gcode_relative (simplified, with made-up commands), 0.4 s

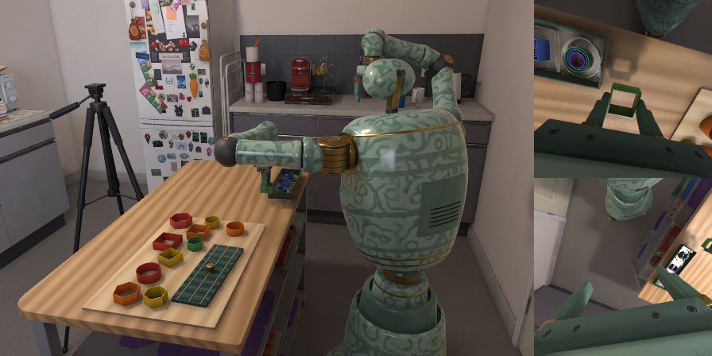R 387 -140 394, 0 0 -100, 0 100 0, 110. L 469 274 81, 0 1 -100, -77 64 1, 44. Base. Camera -877 953 695, 83 -42 -36, -46 -89 -2

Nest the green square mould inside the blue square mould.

T2 G91 G1 X56.7 Y-74.9 Z-3.0 A0.0 B0.0 C0.0 S39.2
